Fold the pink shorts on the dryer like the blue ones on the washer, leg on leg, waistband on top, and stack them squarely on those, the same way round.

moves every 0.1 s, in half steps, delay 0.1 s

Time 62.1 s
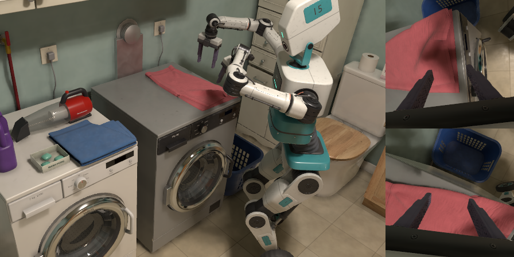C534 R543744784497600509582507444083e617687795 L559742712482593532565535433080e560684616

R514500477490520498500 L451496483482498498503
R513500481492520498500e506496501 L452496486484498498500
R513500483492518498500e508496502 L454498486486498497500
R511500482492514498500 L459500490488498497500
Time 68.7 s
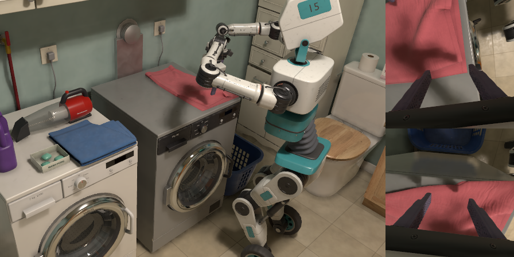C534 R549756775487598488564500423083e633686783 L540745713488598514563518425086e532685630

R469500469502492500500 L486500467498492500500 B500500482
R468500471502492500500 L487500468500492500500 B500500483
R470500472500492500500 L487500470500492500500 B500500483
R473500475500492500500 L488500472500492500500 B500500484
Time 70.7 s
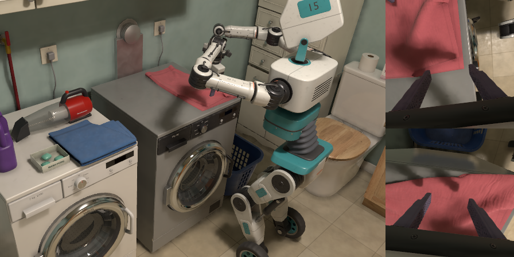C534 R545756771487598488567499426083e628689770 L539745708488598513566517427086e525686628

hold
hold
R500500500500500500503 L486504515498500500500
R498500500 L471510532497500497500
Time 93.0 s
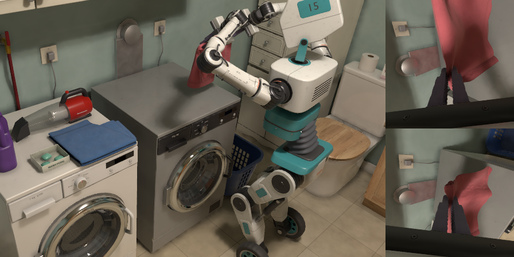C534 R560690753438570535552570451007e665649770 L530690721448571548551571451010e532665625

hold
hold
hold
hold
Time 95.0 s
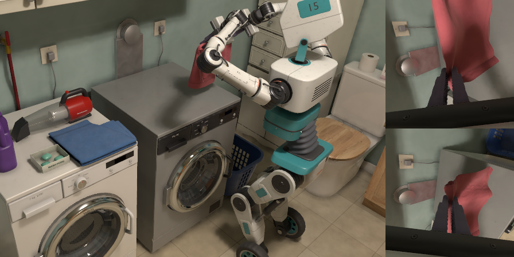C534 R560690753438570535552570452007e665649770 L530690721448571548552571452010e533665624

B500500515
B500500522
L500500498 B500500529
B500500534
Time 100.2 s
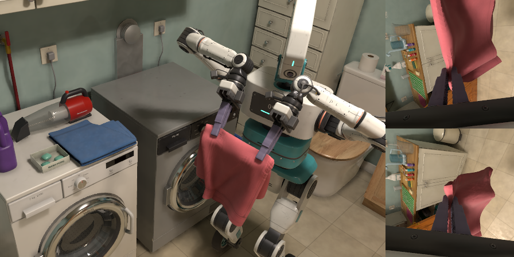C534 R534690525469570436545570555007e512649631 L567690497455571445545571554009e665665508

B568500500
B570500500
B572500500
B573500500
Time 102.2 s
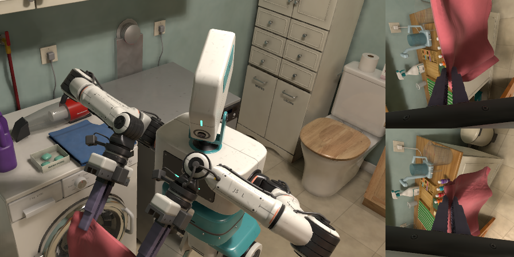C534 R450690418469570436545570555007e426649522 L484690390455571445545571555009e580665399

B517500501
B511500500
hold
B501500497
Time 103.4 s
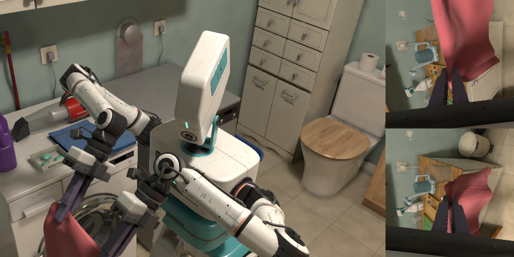C534 R433690430459570441553570547007e426649536 L461690396447571453553571546009e557665389

R500500502 L500500502 B500500443
B500500439
B500500434
R500498502 B500500430
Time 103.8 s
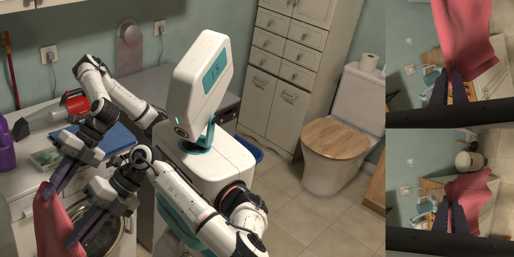C534 R419690450449570450561570536007e432649555 L441690411439571465562570535009e534666386

R500498502500502502500 B500500426
L500498502 B500500424
B500500421
B500500419
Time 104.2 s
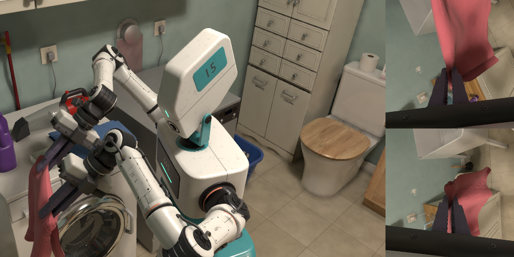C534 R408690478438570464568571520007e446649577 L420690436432571480568570520009e505666389

B500500418
B500500417
B500500417
B500500417
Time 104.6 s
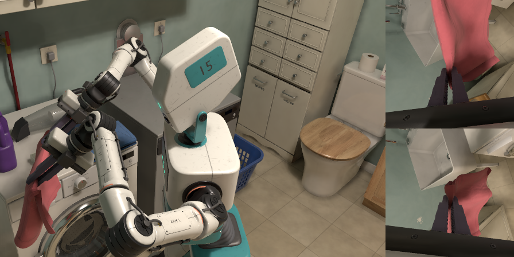C534 R404690510431570481570571503007e465649597 L405690466430571497571570502009e475665400

B500500418
B500500419
B500500421
B500500424
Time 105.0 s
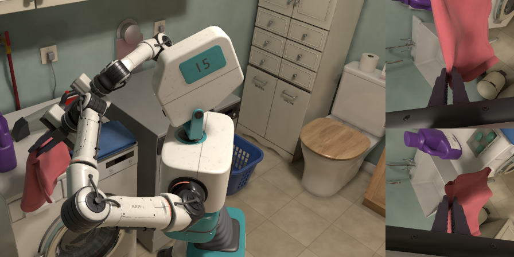C534 R408690542428569498569571485007e489649611 L398690499431571515569570484009e450665418

B500500427
B500500430
B500500434
L500500498 B500500438
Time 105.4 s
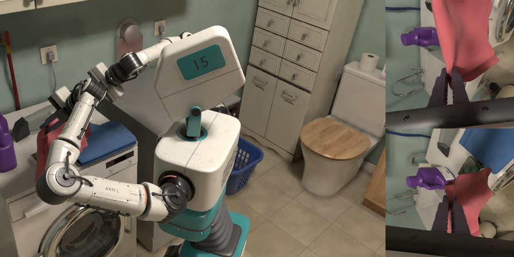C534 R418690568429569514564571471007e512649618 L399690529436571530564570470009e432665438

B500500443
B500500448
B500500453
B500500459
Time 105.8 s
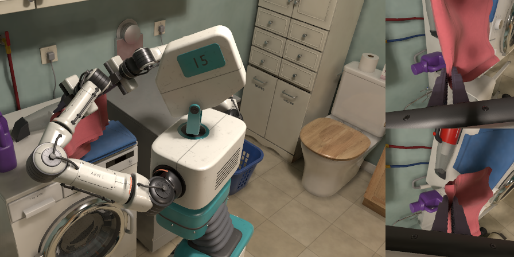C534 R429690586433570525558571460007e529649620 L404690550442571540558571460009e421666455

R500500498 L500498498 B500500465
B500500472
B500500478
R498498500 B500500485
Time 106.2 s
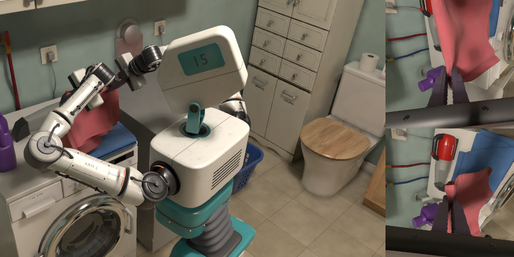C534 R436690594435569531555571456007e538649620 L408690560445571544555571455009e417666464

L499500498 B500500491
hold
R500500498
hold
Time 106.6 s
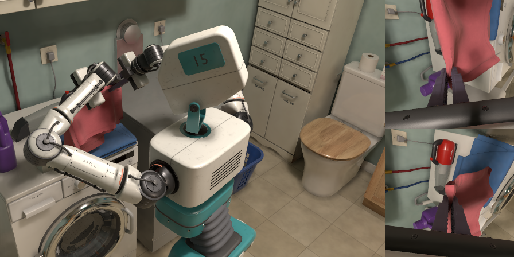C534 R437690596436570532554571454007e541649619 L408690563446571546554571454009e416666467

hold
L500498500500498500500
hold
hold
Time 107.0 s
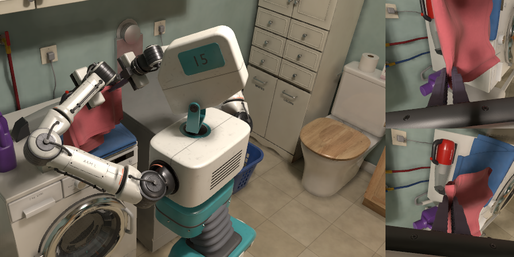C534 R437690596436570532554571454007e541649619 L408690563446571545554571454009e416666467

hold
hold
hold
hold
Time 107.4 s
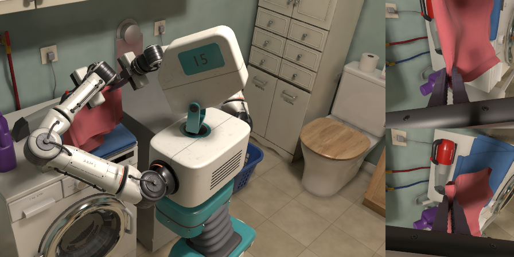C534 R437690596436570532554571454007e541649619 L408690563446571545554571454009e416666467

hold
hold
hold
hold
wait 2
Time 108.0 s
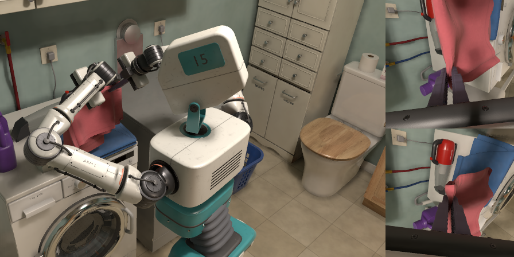C534 R437690596436570532554571454007e541649619 L408690563446571545554571454009e416666467

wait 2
R498500510 L495500511
R493500521 L492500523
R491500529500502500500 L490500531500502502500
R490500531 L488500532501504502500
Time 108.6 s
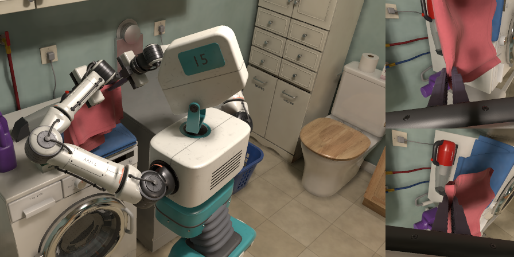C534 R436690600436570533554571454007e541650620 L407690567446571545554570454009e416665471

R490500532501502502500 L485500533
R487500536501504502500 L484500537502502500500
R486500540 L483500541
R485500542501502502500 L481500543501502502500
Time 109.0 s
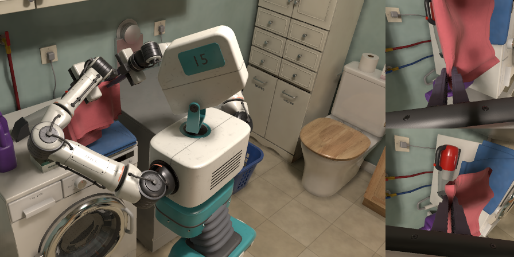C534 R433690608436569534552571454007e541652622 L404690575447570547553571453009e416666476

R485502542501502502500 L481502545501504502500
R483502543 L480502547
R481502545501504502500 L478502546501502502500
R480502547 L478504548501504502500e505500530
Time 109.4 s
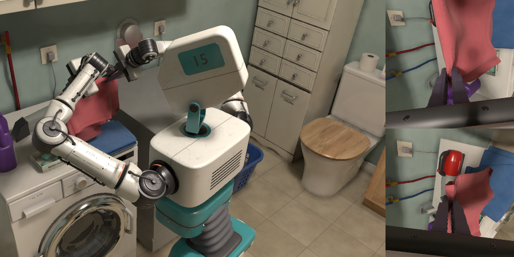C534 R429691618436568536551572453007e540655625 L399691586447570548551572453009e416667484

R480502547 L478504548
R480504548502502500500 L477502550504502501500
R478504548501504502500 L475504549503502503500
R476504546 L473504549501504502500
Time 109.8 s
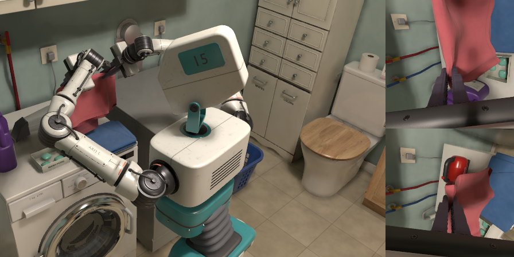C534 R425692628436567537549573453007e538658626 L394692597447569550550573452009e418668492

R476502547e488508499 L473504549
R475504549501502502500 L473504551
R473504549 L473506551503500503500
R473506549502502500500 L473504551503502503500
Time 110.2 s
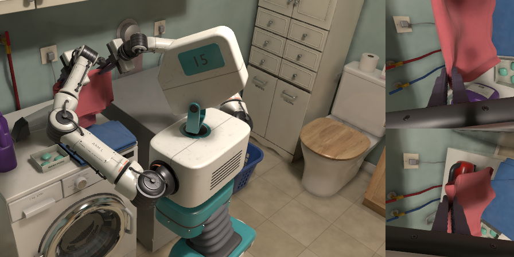C534 R419693639436567538548573452007e535661626 L388693608448568551549573452009e421670502

R474508547 L471506548
R475508543501502502500 L472508545e520506542
R476510537 L476510539501500502500e520506536
R479510534 L479510534
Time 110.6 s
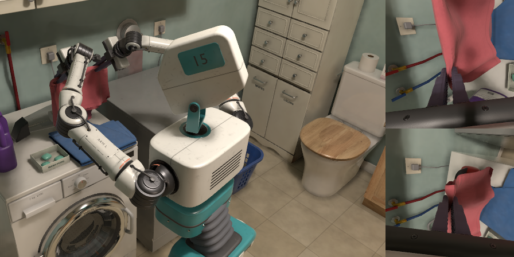C534 R413695649436566539548574452007e530664627 L382696618448568552548573452009e425672512

R481512528 L481512528501502502500
R484514523 L482514522
R485522517 L485522517
R488526514501502502500 L488526514
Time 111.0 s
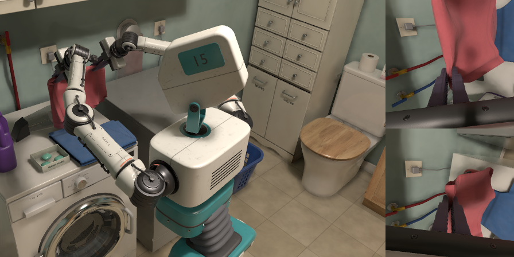C534 R409699654436566539548574452007e526667626 L378699623448567553547574452009e428676517

R491528512 L491528512
R492524508 L492526508
R497514505 L495516505
R500504500
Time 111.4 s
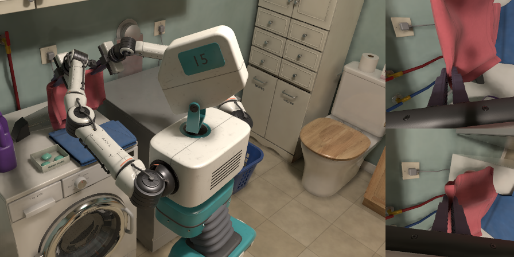C534 R408705656436566540547574452007e525670627 L376705626448567553547574452009e428679519

hold
L502498499
hold
hold
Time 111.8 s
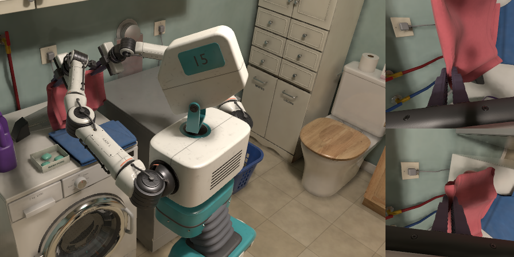C534 R408704656436566540547574452007e525670627 L376705626448567553547574452009e428678519

hold
hold
hold
R500500500
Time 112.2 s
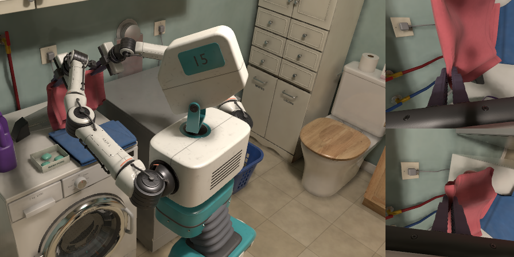C534 R408704656436566540547574452007e525670627 L376705625448567553547574452009e428678519

hold
hold
hold
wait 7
R497494503 L497496503501500502500
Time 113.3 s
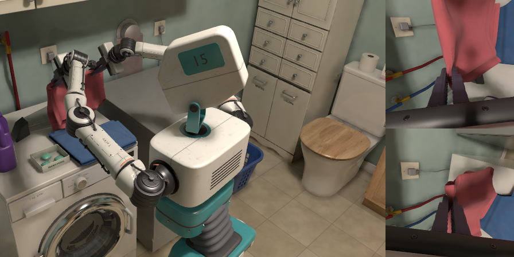C534 R408705656436566540547574452007e525670627 L376705625448567553547574452009e428678519

R494492507503500503500 L492492506503500503500
R492492508505500505500 L490492508505500503500
R489492510505500505500 L492492508505500505500
R489492512505500505500 L489492510505500505500
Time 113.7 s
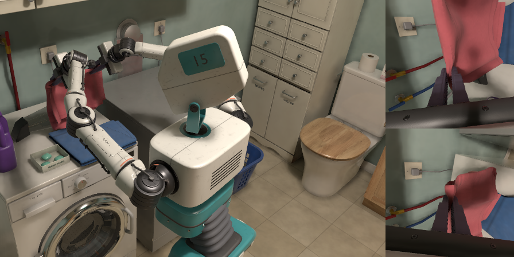C534 R406703658434563542545577454007e525670627 L374703627446564555545577454009e428679519

R489494512505500505500 L489494512505500505500
R486496513507500506500 L486496513507500506500
R484498515507500506500 L484498515506500508500
R483502516506500508500 L482502516506500508500
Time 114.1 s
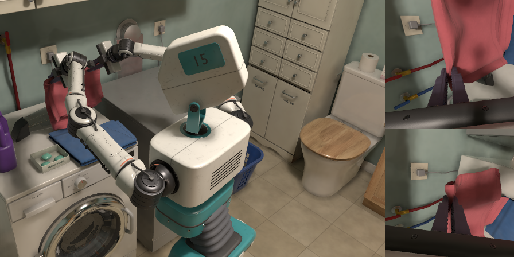C534 R403702661432558544542581458007e523671627 L371703630444559558542581458009e429680521

R485506519506500508500 L483504518506500508500
R488510515506500508500 L488508515507500506500
R491512510507500506500 L491512510507500506500
R495518505 L495518505503500503500
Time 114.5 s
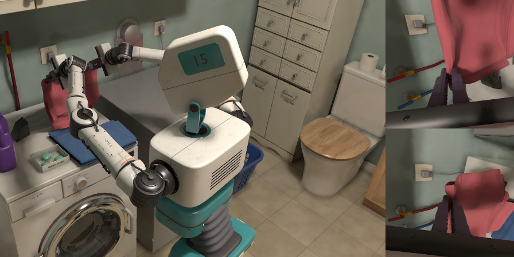C534 R400704664429553547538584462007e523674627 L368705633441554560538584462009e429683522

R498526501498502500500 L498526500498500500500
R502530500497502497500 L500530500497500497500
R502528499497500497500 L500530498497500497500
R503524495495500497500 L505526497495500495500
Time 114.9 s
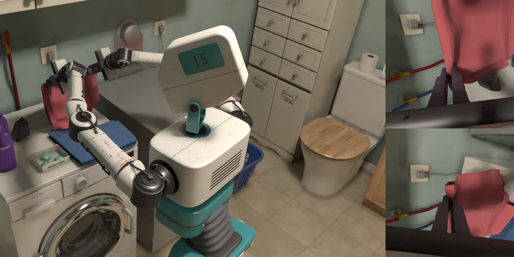C534 R400711664430555546539583460007e522676628 L368711633442556559539583460009e429686522

R506522493495500495500 L508522494493500494500
R511518490495500495500 L511518488493500494500e497494495
R514516487495500495500 L512516485495500495500
R514512485495500495500 L514514485495500495500
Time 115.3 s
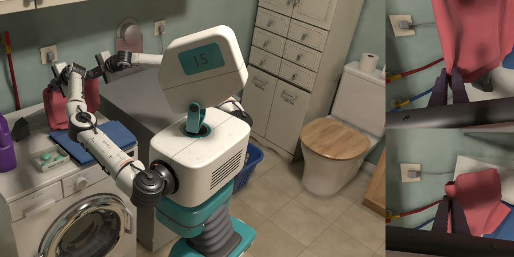C534 R402715662433559544542580457007e522676629 L370715631444560557542580457009e428685521

R514510485495500495500 L514514485495500495500
R514508487495500497500 L514510485495500495500
R512508486497500497500 L512506486
R508504492499500498500 L506504491
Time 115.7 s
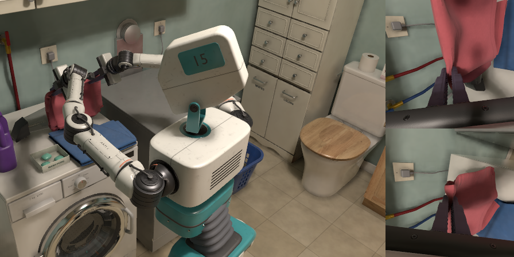C534 R405717659434563542545577455007e524676629 L373717628446564555545577455009e425685518

L502502499498500500500
L500500500
hold
hold
